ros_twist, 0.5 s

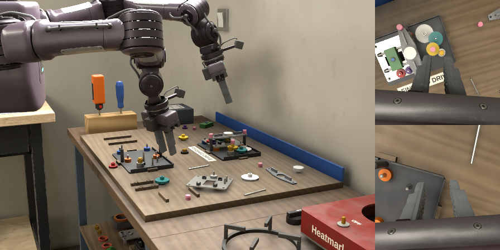R 474 -6 74, 23 10 -97, 51 -86 4, 32. L 678 66 201, 33 -9 -94, -26 -97 0, 16. Base. Camera 222 -1383 487, 21 95 -24, 98 -22 -1

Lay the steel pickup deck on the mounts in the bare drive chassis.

right_twist: {linear: {x: 0.144, y: -0.185, z: 0.002}, angular: {x: -0.09, y: 0.12, z: -1.18}}
right_gripper: {position: 0.032}
left_twist: {linear: {x: 0.000, y: -0.001, z: 0.000}, angular: {x: 0.00, y: 0.00, z: 0.00}}
left_gripper: {position: 0.016}
cmd_vel: {linear: {x: 0.000, y: 0.000}, angular: {z: 0.000}}
